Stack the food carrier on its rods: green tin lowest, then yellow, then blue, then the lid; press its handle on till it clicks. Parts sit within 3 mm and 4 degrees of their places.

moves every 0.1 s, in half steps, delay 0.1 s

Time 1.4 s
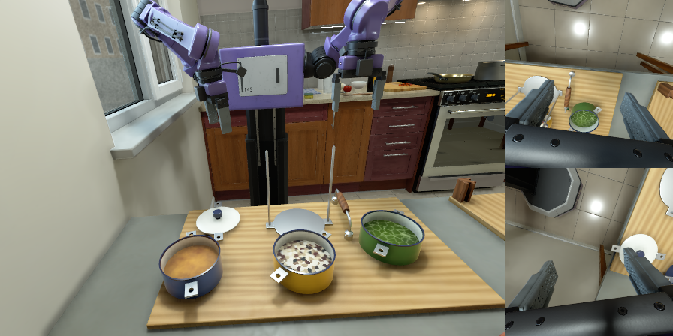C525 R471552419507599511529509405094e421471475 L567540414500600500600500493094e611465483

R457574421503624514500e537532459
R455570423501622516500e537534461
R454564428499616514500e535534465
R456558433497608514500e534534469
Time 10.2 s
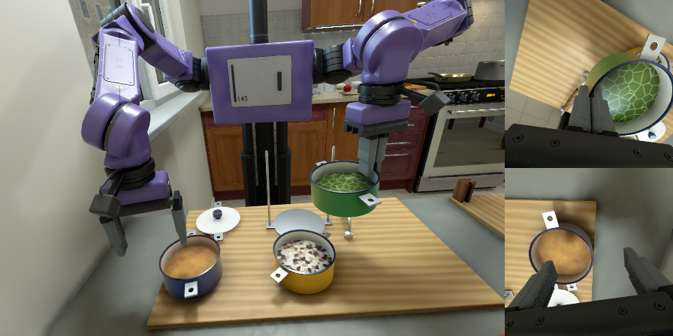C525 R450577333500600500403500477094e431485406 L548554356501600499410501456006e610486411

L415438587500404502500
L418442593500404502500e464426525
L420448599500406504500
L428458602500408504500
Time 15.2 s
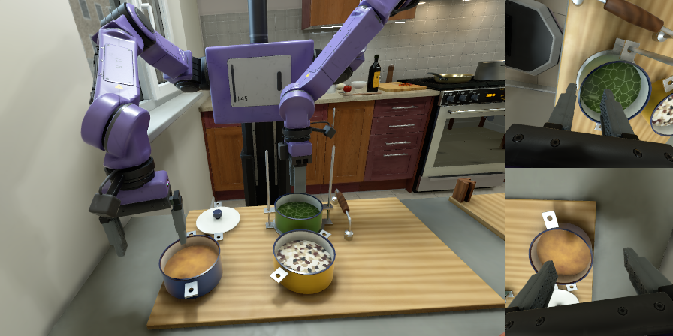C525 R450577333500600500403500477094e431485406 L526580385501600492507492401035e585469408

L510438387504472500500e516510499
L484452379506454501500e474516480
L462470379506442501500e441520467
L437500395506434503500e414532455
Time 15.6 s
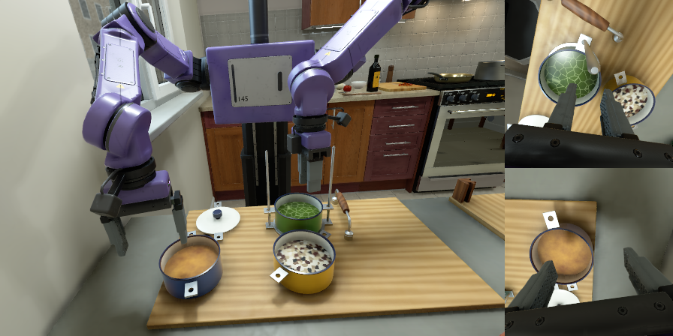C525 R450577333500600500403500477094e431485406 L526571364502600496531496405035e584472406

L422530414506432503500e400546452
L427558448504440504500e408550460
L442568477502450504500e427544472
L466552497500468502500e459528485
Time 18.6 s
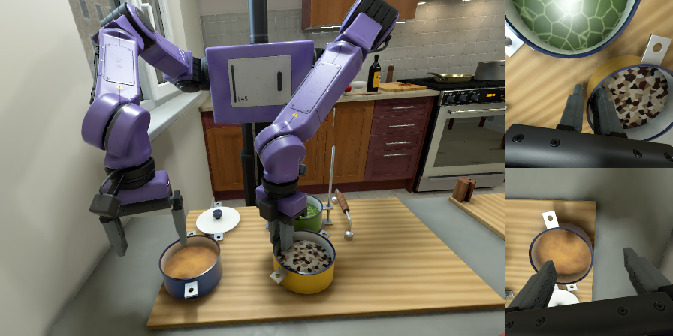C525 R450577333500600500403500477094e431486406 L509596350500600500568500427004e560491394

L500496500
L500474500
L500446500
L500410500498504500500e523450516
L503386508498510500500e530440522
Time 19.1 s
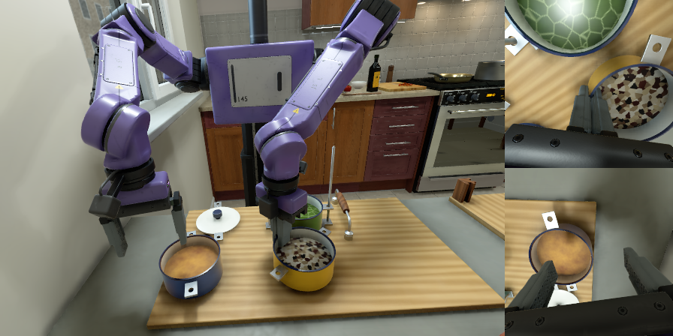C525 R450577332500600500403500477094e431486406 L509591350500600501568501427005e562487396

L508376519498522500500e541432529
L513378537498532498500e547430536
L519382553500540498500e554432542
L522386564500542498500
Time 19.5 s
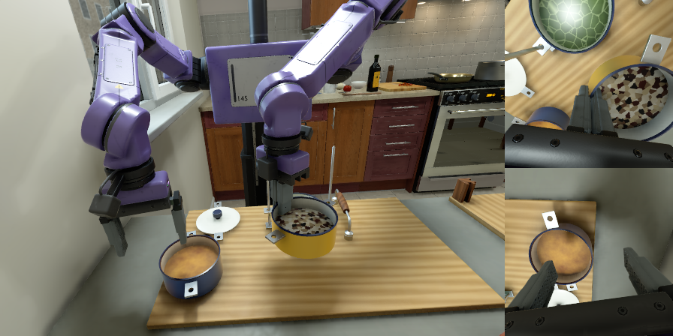C525 R450577333500600500403500477094e431485406 L511570354499600500558500418005e571475401

L526390572500542500500
L527396578500542500500
L529404586500544498500
L532412590500544498500e567462559
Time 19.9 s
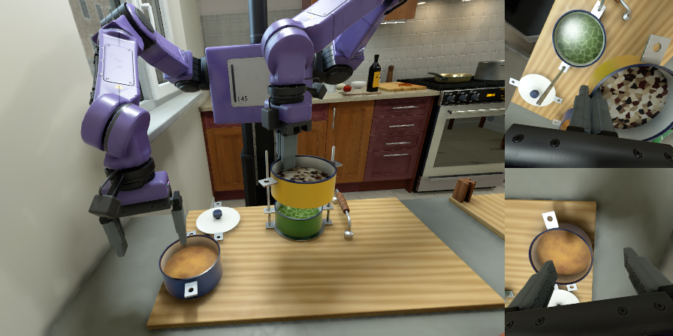C525 R450577333500600500403500477094e431485406 L515552366499600500535501406005e582465411

L534426595498542498500e571472556
L534442595498538500500
L530468588500532500500
L524492570500526498500
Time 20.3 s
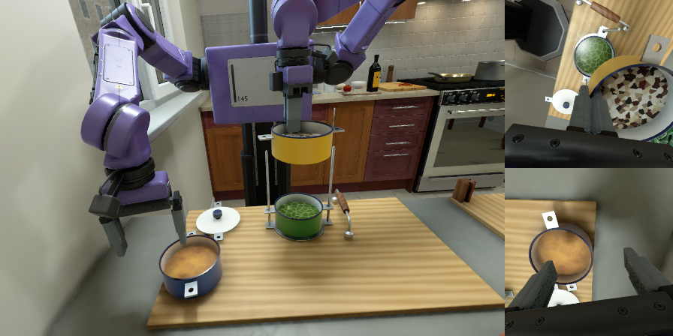C525 R450577333500600500403500477094e431485406 L521540383499600500512500401005e594461421

L514502543500516498500
hold
hold
L500498502
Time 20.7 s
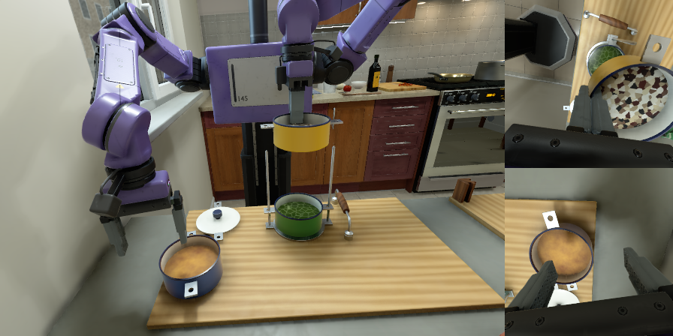C525 R450577333500600500403500477094e431485406 L523540390500600501502501400005e596461423

hold
L500502502
L500520500496502500500
L500542500
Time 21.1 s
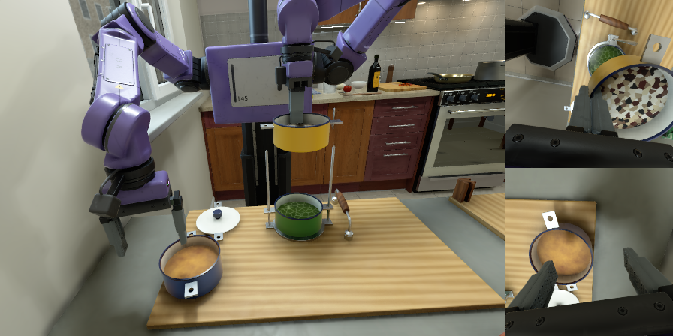C525 R450577333500600500403500477094e431485406 L523540390500600501502501400005e596461422

L500558500
L500560502e492518475
L500550502
L500536502
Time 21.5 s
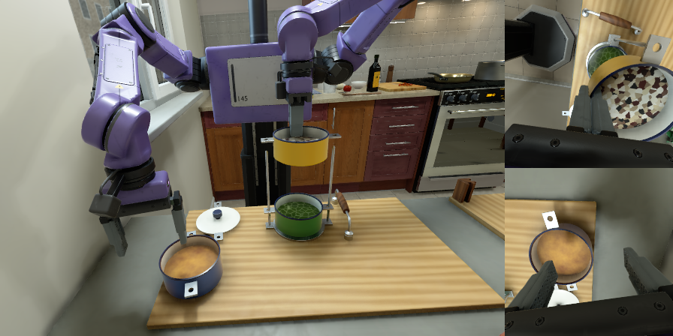C525 R450577333500600500403500477094e431485406 L523551390500600500501500400005e595464418

L500526500
L500528500
L500538500
L500554500
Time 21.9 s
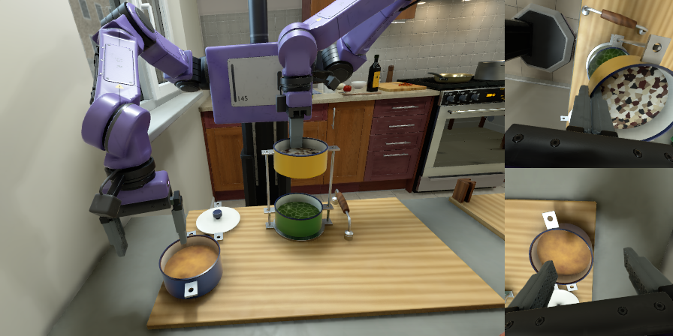C525 R450577333500600500403500477094e431485406 L523557390500600500501500400005e594465416

L500572502
L500582500e477530464
L500586500
L500580500
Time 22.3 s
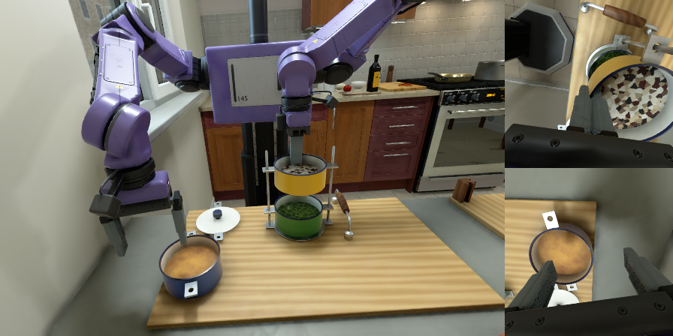C525 R450577333500600500403500477094e431485406 L523570390500600500501500400005e590470409

L500564502
L500546502
L500524502
L500508500
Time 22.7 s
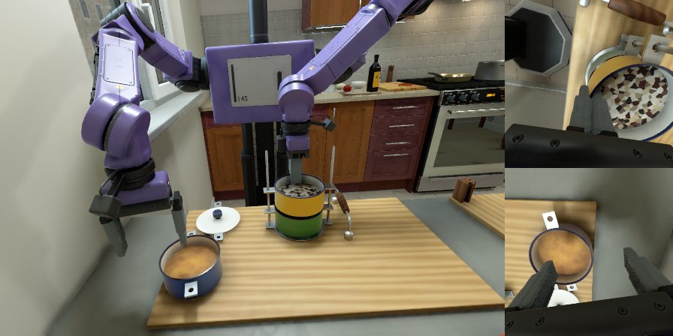C525 R450577333500600500403500477094e431485406 L523581390500600500501500400005e586473405

hold
hold
hold
R497520510500500500460 L500502500500500500531
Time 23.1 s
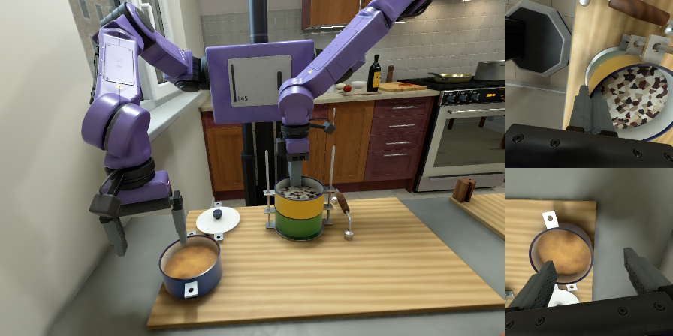C525 R450577333500600500403500477094e431485406 L523582390500600500501500400005e586473405

R494544519500500500460 L502498502500498500500
R492564519500500500460 L502470506504494500500
R493572513500502500482 L505436514510484501500e533478529
R497566508 L523416534522462504500e564478545
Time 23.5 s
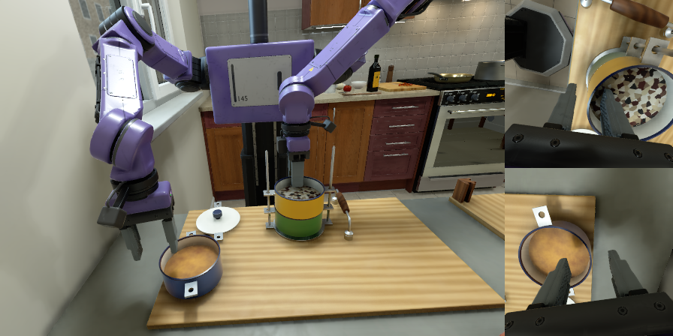C525 R449587335500600500403500477036e429489405 L523577391500600502505502400036e588472408

R500556504 L549418554537440507500
R502540502 L579440554545426512500
R502530502500500500464 L600466542548420518500
R502516500 L608494521548418526500e652572589
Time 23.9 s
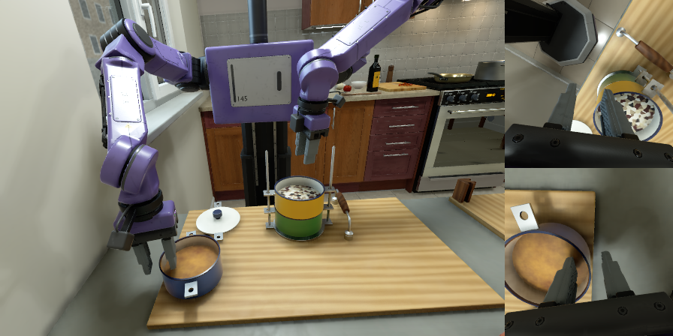C525 R449595336500600500402500478007e429494403 L535566399488597523542526413036e607472419

R502504500 L609516503545418530500e647600596
R502482500500504500500 L603534483541418535500e629626599
R506454503500512500500 L596546468535418539500e607640607
R521420512500526500500 L582558451530420544500e581648600
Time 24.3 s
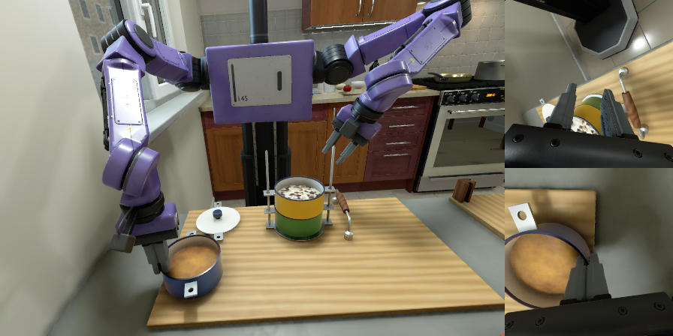C525 R449593336500600500402500480005e429492403 L553570397454583531568555452036e631492438

R536398527500538500500 L565564440524422544500e556662590
R552388540500548498500e521412534 L541568440517430541500e527620558
R558390545500552498500 L522564446511442533500e510562525
R564394547500554498500 L507546463504464520500e502510502
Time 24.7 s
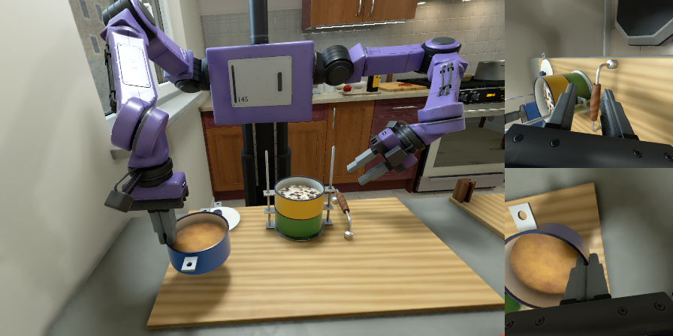C525 R457575342499600500400499507005e433477409 L562580387424564513563577489036e638513449

R566402549502554498500 L502524480501482508500e500500496
R571404552502554498500
R575404554500556498500
R579406558500556498500
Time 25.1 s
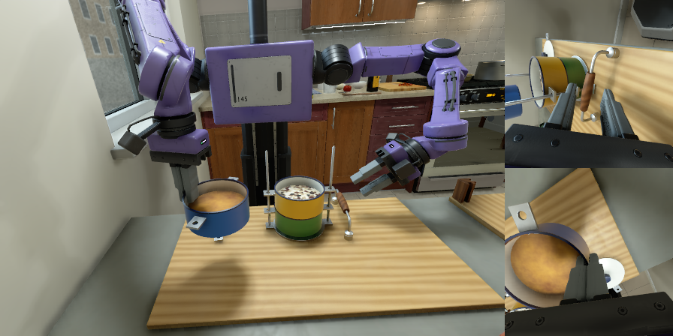C525 R470557351499600500410499543005e439464418 L562583384421561508561579494036e638513449

R581410557500554498500e524450550
R583416559500554498500e516458545
R583422559500554498500e509466539
R586428563500554498500e507472534
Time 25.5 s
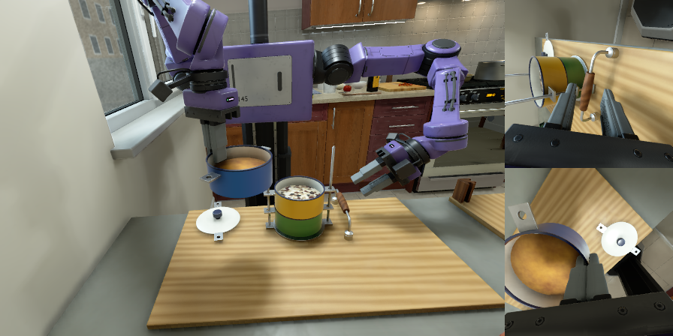C525 R483544361499600500426499568005e444456427 L562583384421561508561579494036e638513449

R590432565500554496500e504480528
R594440566500552498500e506484522
R598450568498554498500e514488519
R600466572498554498500e521492512
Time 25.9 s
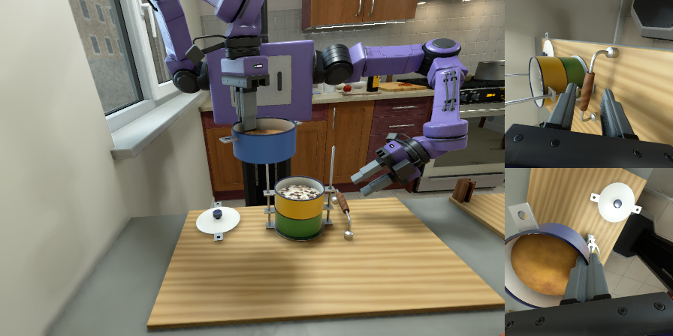C525 R499534372499600501452499588005e446453431 L562583385421561507561579494036e638512448

R600484572498554498500e527498506
R596506570500550498500e534504497
R588526563500548498500e535510491
R570538550500542496500e531514487
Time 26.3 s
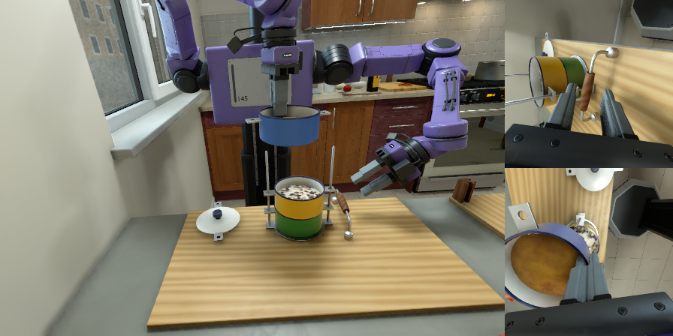C525 R516534385499600501482499598005e452453431 L562583385421561507561579494036e638513448

R551540538498534498500e527512488
R528526522498520498500e515506493
Re508502499
R502500502
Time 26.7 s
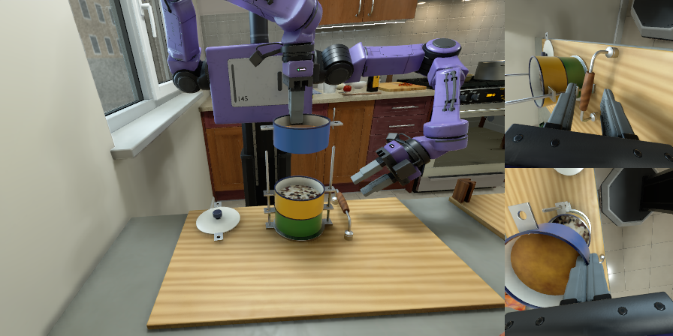C525 R523540390500600501498499600005e455455429 L562583384421561507561579494036e638512448

hold
hold
R498516500496500498500
R498536500
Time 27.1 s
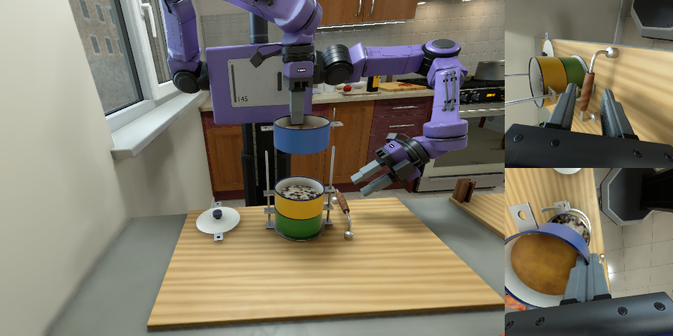C525 R523542390500600500498500600005e455455429 L562583385421561507561579494036e638513449

R498554500
R498554500
R498546500
R500534500
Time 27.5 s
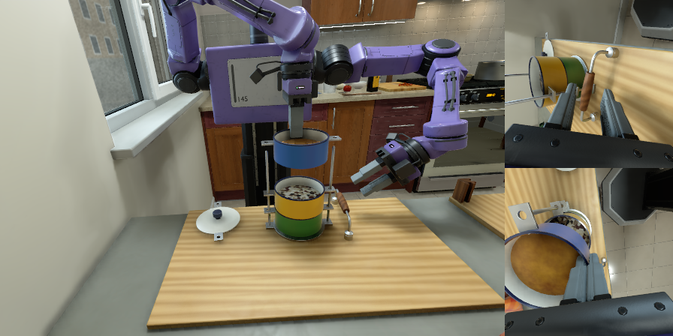C525 R523550390501600500498500600005e457458426 L562583384421561507561579494036e638513449

R500524500
R498522502
R498528500
R500538500
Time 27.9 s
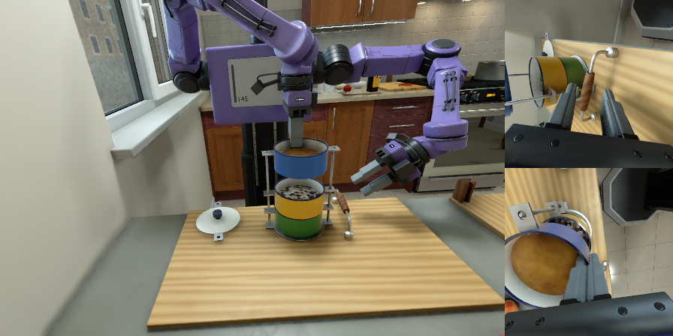C525 R523556390501600500498500600005e458460425 L562583385421561507561579494036e638513449

R500550500
R500556502e521518486
R500548500e519516488
R500536500e517512493
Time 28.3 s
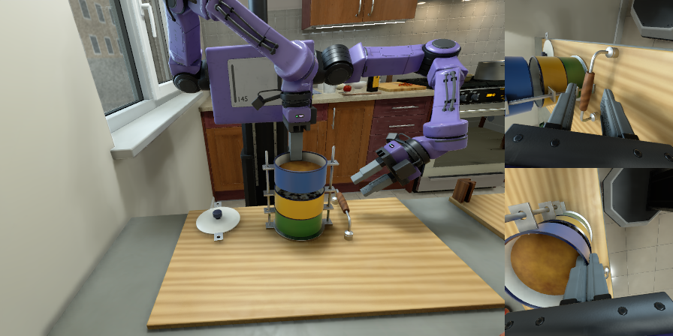C525 R523565390500600500498500600005e461463422 L562583384421561507561579494036e638513449

R500518500e510506497
R498506500e504500500
Re502500502
hold
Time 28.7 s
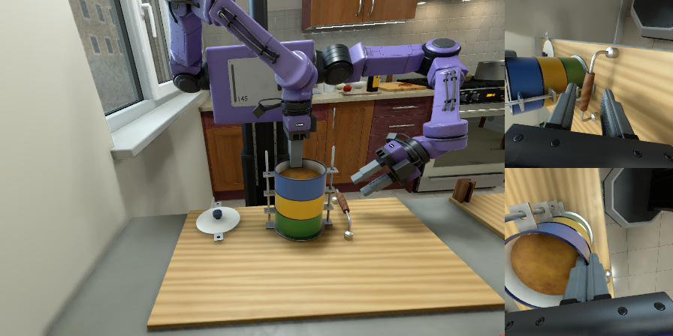C525 R523568390500600500498500600005e462464421 L562583385421561507561579494036e638512448

hold
R500502500500498500531
hold
hold
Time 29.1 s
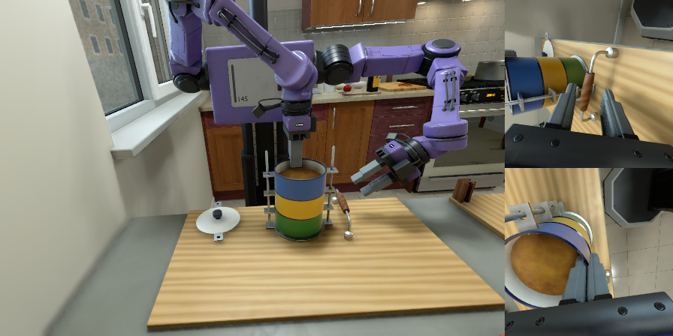C525 R523568390500600500497500600035e462464421 L562583385421561507561579494036e638513449

hold
R498496502 L500500500
R497470508
R489442517500496500504
R458440528500488500500
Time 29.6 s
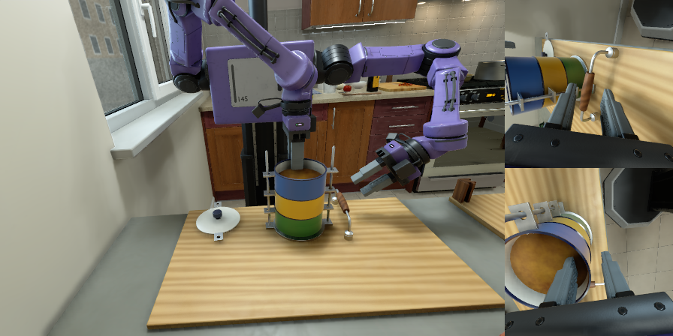C525 R523566390500600500497500600036e460462423 L562584384421561507561579494036e638513449

R420460533500480500506
R389492519500476500500
R376518501500474500509e410484510
R374536483502474500500e420498501
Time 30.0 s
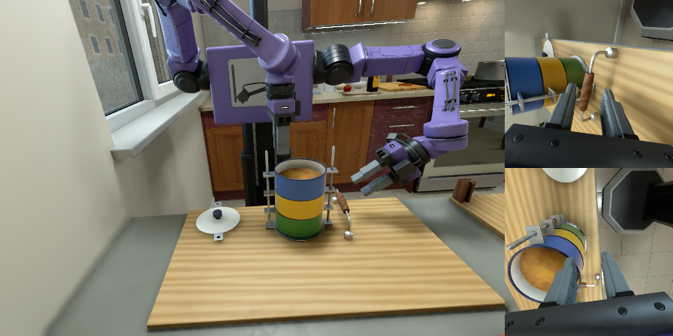C525 R509559395501600499485501599036e445456426 L562583385421561507561579494036e638513449

R377546474502474502500e425508494
R381554472502474502503e431518490
R385560470500474502506e437524485
R391568467500474502500
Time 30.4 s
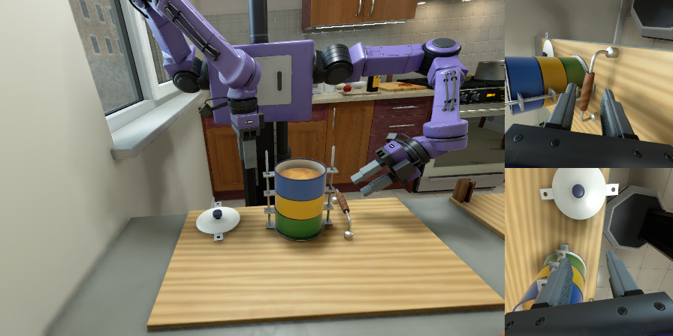C525 R485569389501600500468500595051e432459425 L562583385421561507561579494036e638513448

R399576468500474502500
R424582474500478502500
R450580482498482502500
R477556492
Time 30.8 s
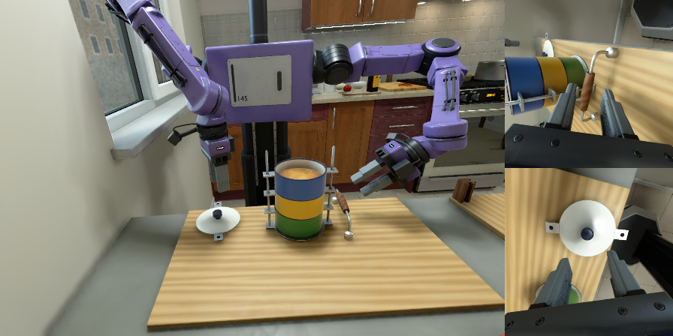C525 R471581385501600501456499590051e426466419 L562583385421561507561579494036e638512448

hold
hold
R500500500500500500500
hold
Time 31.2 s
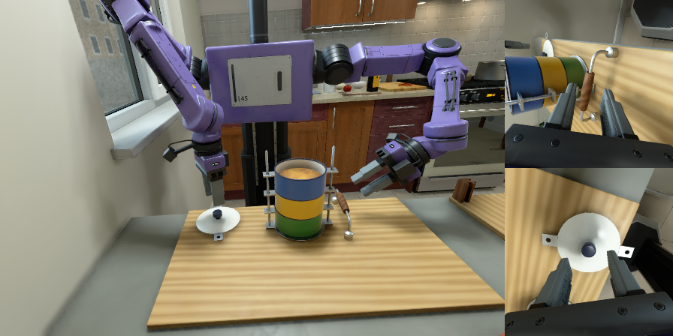C525 R470586384500600500453500588051e427467418 L562583385421561507561579494036e638512448

hold
R500518500
R502536500
R500548500
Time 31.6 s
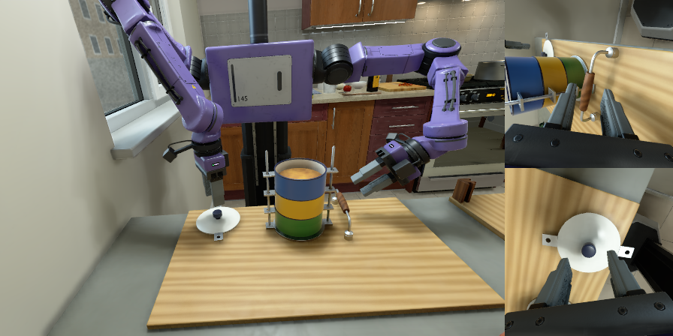C525 R469588384500600500453500588051e427469416 L562583385421561507561579494036e638512448

R500550498
R500544500
R500538500
R500528500
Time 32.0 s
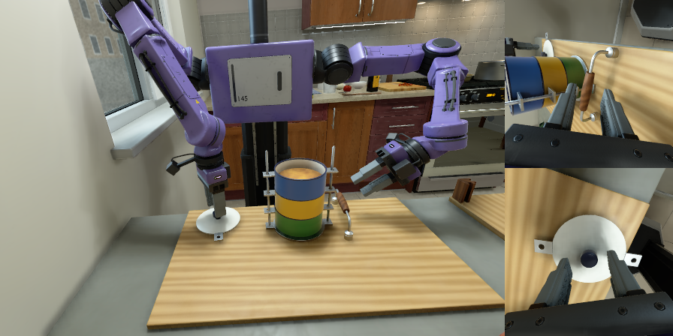C525 R470596384500600500453499588051e430474412 L562583384421561507561579494036e638512448

R500520500500500500460
R500512502500500500460
R500504500500500500460
R500502500500500498490
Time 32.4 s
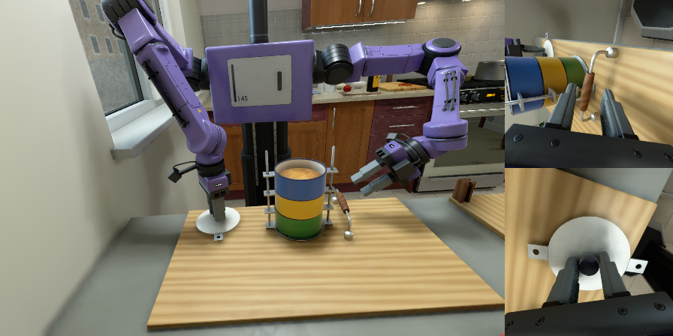C525 R470600384500600500453499588025e431475411 L562583385421561507561579494036e638512448

R500496500500500498490
R500474500500500500490e497480514
R500444500
R502412500
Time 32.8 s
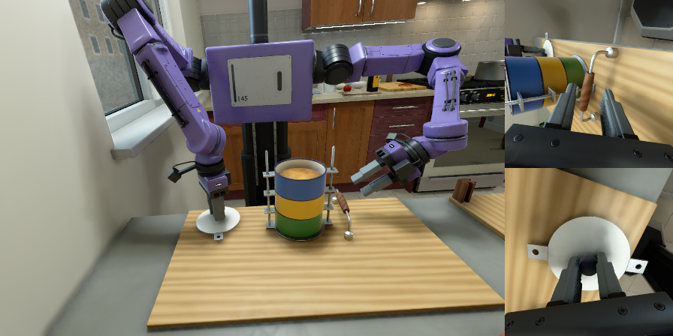C525 R470598384500600500453500588025e430473413 L562584384421561507561579494036e638513448

R504390500
R508378499
R514374499
R522374498500494500500
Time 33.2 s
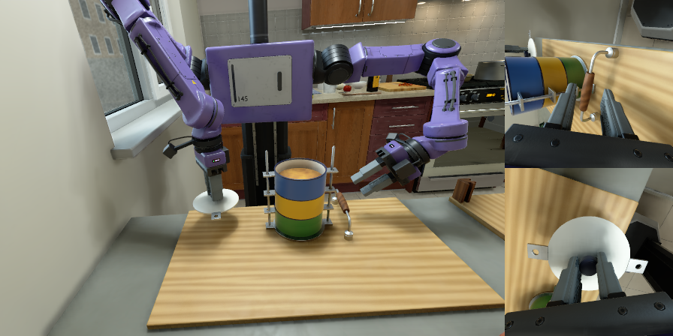C525 R471576384500600500453500588025e424463423 L562583385421561507561579494036e638513448

R528374496500484500500e486460553
R538376493500462500500e493468541
R547380492500438500500e500478528
R563390489500422500500e513488511
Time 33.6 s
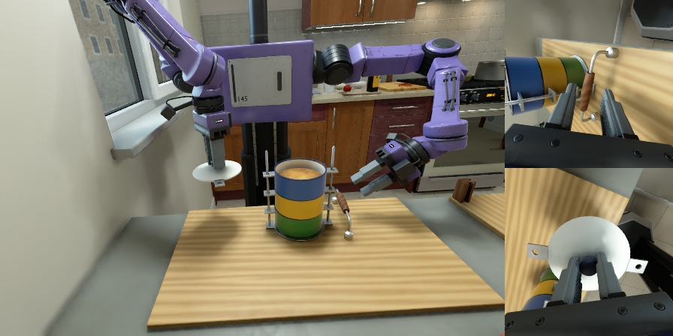C525 R477554383500600500436500577025e422457431 L562583385421561507561579494036e638512448

R577402487500418500500e528494496
R595420484502416500500e546500480
R607440483502416500500e563506467
R619466480500416498500e577516457
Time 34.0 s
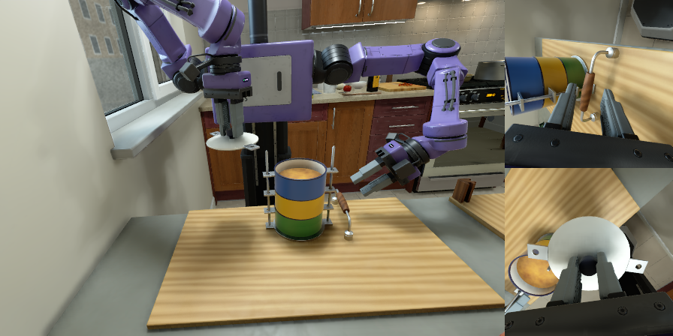C525 R490540381499600500409499542025e429457428 L562583385421561507561579494036e638513448

R623488480500416498500
R621510480500420498500
R611522483500424498500
R593530486498436498500
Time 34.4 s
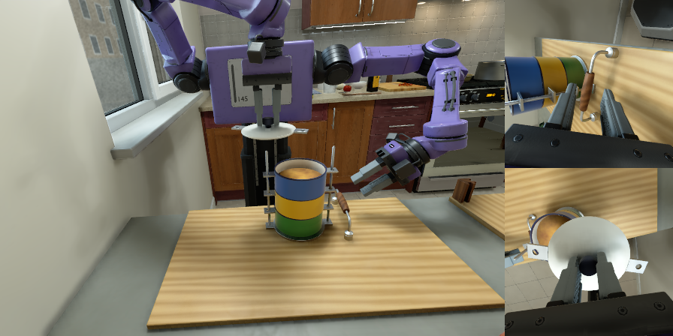C525 R511538377499600501400499493025e445462420 L562583385421561507561579494036e638513449

R571528488498450498500
R542520492498470498500
hold
hold
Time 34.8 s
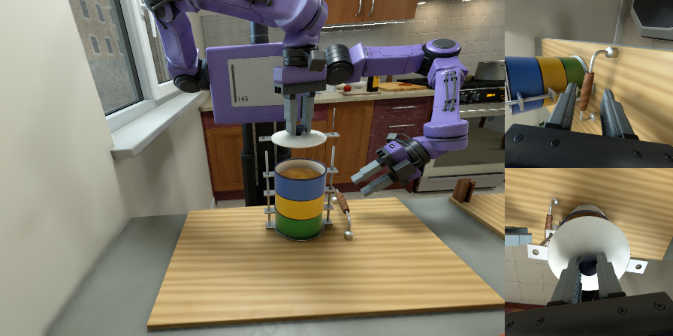C525 R523542375500600500406500465025e452467416 L563584385421561507561579494036e638513449

R498500500500498500500
hold
hold
hold
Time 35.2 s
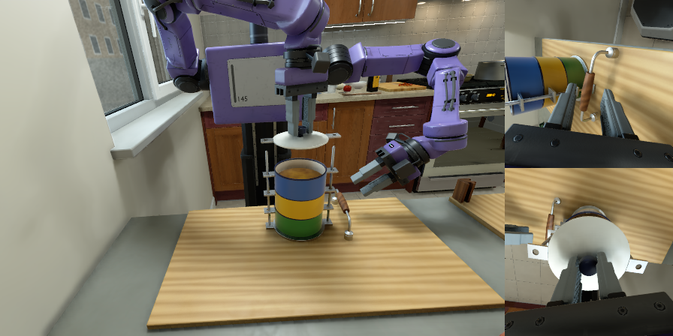C525 R523542375500600500407500464025e452467416 L562583385421561507561579494036e638513449

R500516502
R500530502498502500500
R498538502
R498532500498500500500
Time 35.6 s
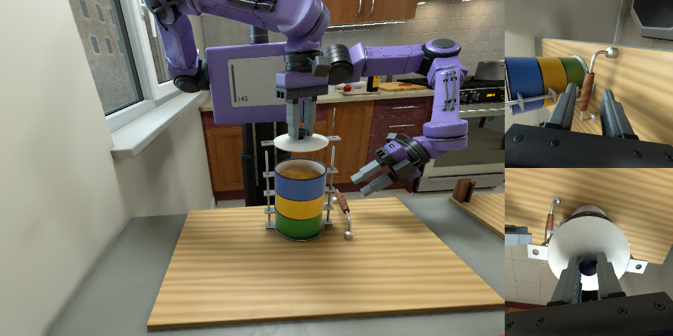C525 R523546376500600499407500464025e453468415 L562583385421561507561579494036e638513449

R500528500
R500528500
R500538500e507510493
R500548500
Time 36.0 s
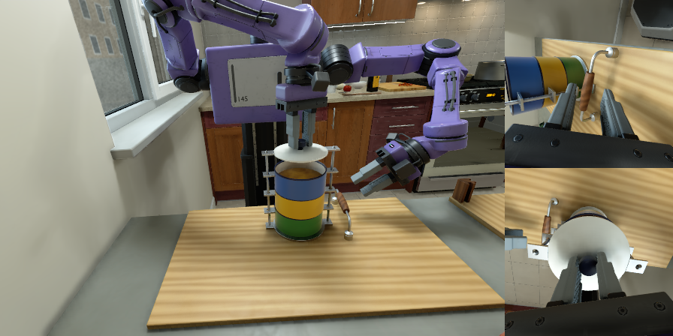C525 R523551376500600499407499464025e453470414 L562583385421561507561579494036e638513449

R500548502
R500540502
R498524500
hold
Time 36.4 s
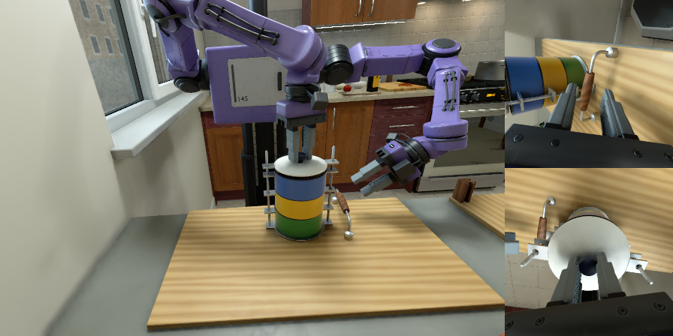C525 R523559376500600499407499464025e454473412 L562584384421561507561579494036e638513449

hold
hold
R500502500
R500502500500500500527 L498502496
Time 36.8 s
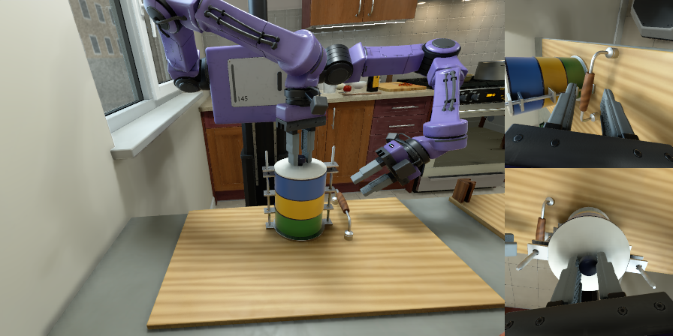C525 R523559376500600499407499464025e454473412 L562583385421561507561579494036e638513449

L489508483
R498498502 L475516468
R497474512 L459528467
R494448527 L448536478
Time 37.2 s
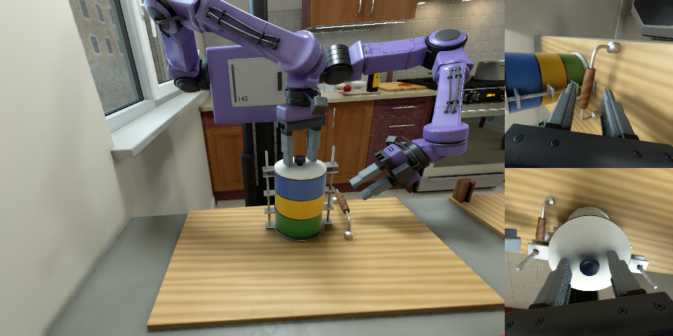C525 R523559376500600499407499464052e454472412 L559586381421561508561579494036e635505438

R482434554 L451536492
R467436579 L458530502
R444450595502500500500 L468522505
R428464596e418450551 L476516504500500500464
